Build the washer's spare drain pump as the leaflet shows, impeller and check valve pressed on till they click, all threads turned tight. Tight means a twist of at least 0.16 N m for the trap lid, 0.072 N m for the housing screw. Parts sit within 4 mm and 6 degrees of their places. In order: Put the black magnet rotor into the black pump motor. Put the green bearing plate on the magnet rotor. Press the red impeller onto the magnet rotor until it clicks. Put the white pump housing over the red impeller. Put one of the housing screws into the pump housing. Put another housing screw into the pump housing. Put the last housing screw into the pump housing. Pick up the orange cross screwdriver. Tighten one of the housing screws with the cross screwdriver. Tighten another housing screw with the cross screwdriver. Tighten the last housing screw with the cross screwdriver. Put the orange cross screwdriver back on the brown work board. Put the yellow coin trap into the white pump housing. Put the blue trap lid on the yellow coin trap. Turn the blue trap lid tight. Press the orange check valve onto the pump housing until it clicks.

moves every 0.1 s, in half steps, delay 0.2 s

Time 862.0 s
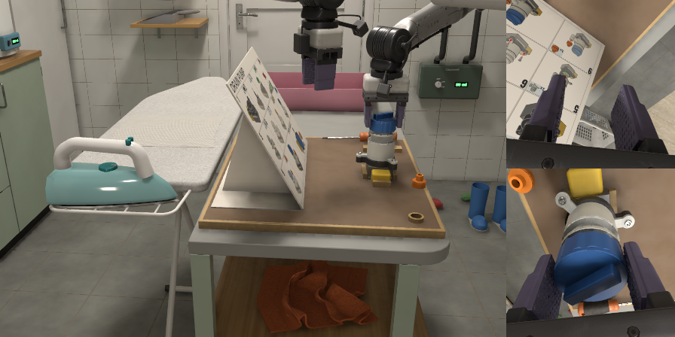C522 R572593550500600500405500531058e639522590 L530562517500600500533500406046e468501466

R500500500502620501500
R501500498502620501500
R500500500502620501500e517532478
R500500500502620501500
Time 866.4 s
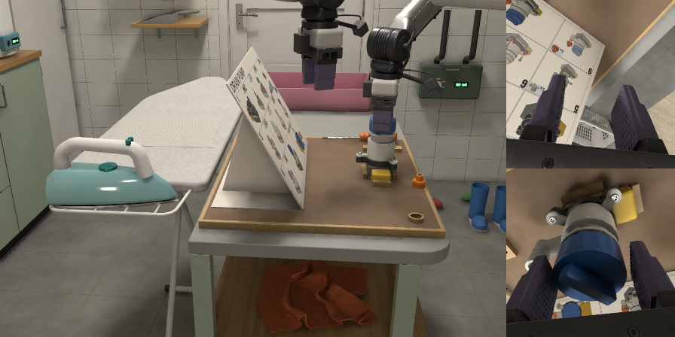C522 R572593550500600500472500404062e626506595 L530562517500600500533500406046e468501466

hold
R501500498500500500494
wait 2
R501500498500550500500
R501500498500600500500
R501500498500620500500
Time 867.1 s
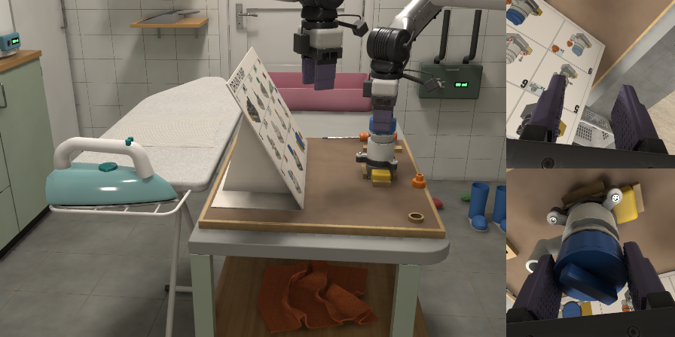C522 R572593550500600500459500409058e627508595 L530562517500600500533500406046e468501466

R500502500499620502500
R500502500499622502500e529536488
R501500498500622500500
R501500498500622500500
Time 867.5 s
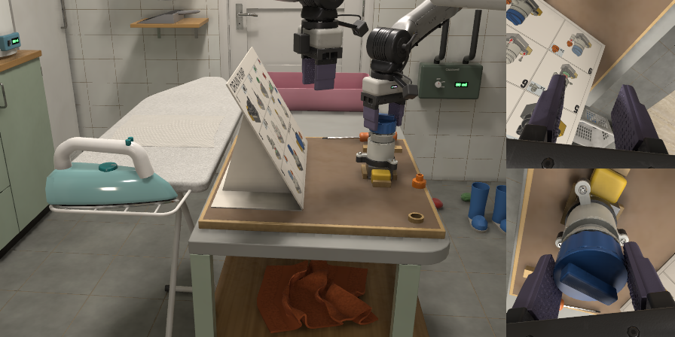C522 R572594550500600500403500474058e634516592 L530562517500600500533500406046e468501466

R501502498499620502500
R500502500499620502500
R500502500500620500500
R501502498500622500500
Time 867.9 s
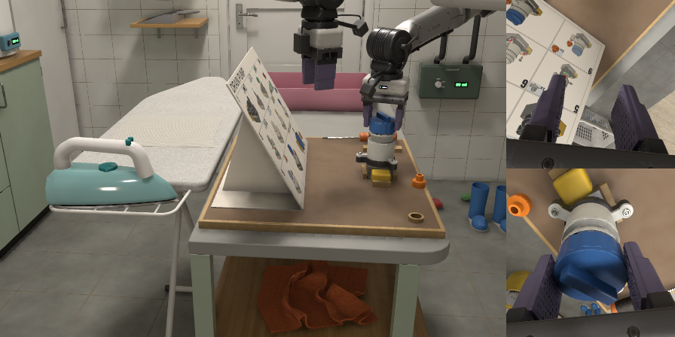C522 R572594550500600500420500560058e640524589 L530561517500600500533500406046e468501466

R501502498502622501500
R501502498502620501500e518532476
R500502500502620501500
R500502500502620501500
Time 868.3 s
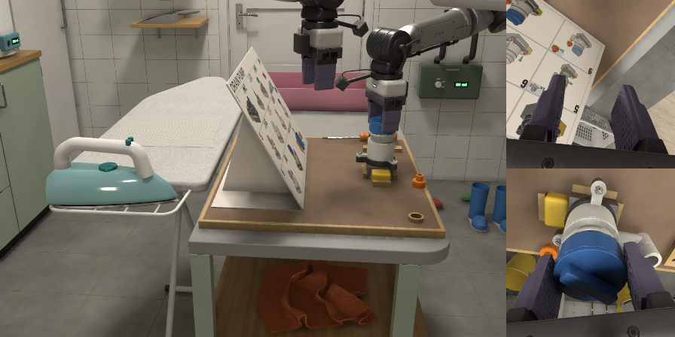C522 R572594550500600500497500600058e645532583 L530561517500600500533500406046e468501466

R500502500502620501500
R500502500502620501500
R500502500502622501500
R500502500500620500500
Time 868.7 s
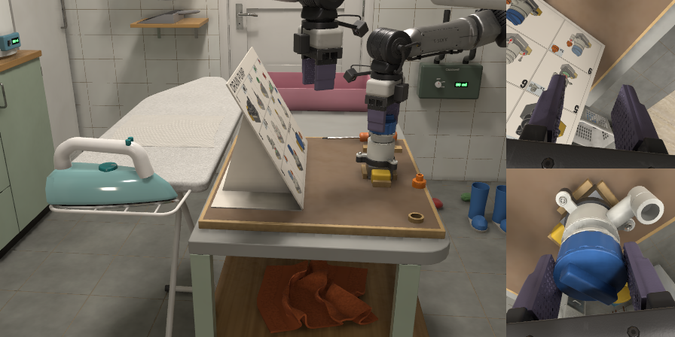C522 R572594550500600500576500565058e649540577 L530562517500600500533500406046e468501466

R500502500500612500510e509534465
R501500498501570498500
R500500500500526500500
hold
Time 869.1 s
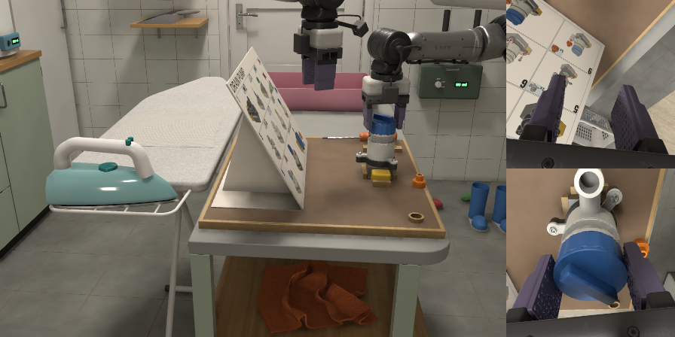C522 R572594550500600500600500495058e651547570 L530562517500600500533500406046e468501466

hold
R500500500
R500500500501492498500
R500500500501460498500
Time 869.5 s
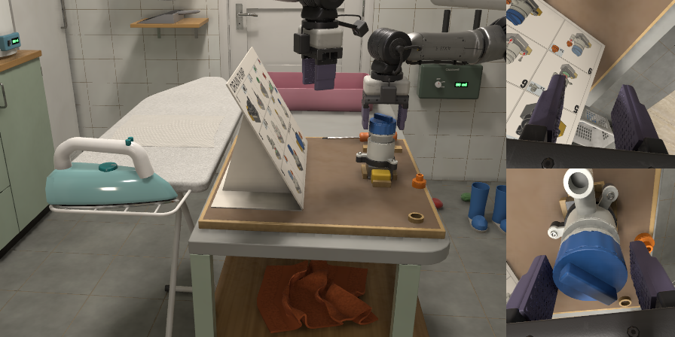C522 R572594550500600500600500493068e651547570 L530562517500600500533500406046e468501466

R500500500500426500500
R501500503500410500500
R500500500500408500500
R498500499500408500500
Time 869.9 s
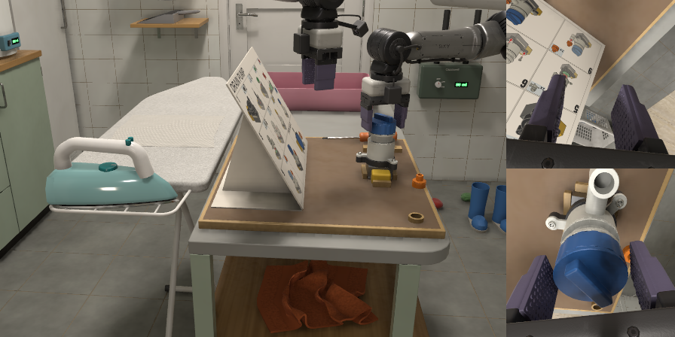C522 R572594550500600501592499538068e650543574 L530562517500600500533500406046e468501466

R500498500498414499486
R502498501498446499500
R500500500500480500500
hold
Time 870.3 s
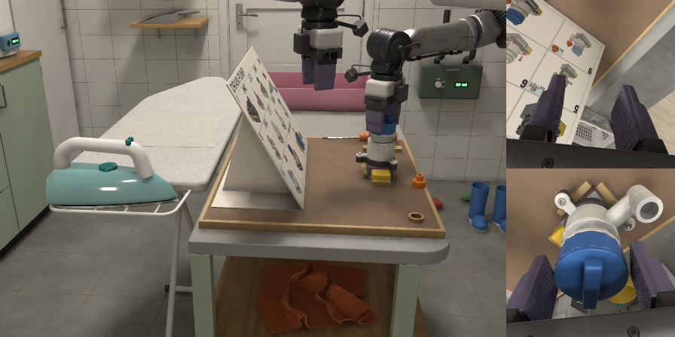C522 R572594550500600500557500582068e648538579 L530562517500600500533500406046e468501466

hold
hold
R500500500500500500494
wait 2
R500502500500536500500
R500502500500572500500
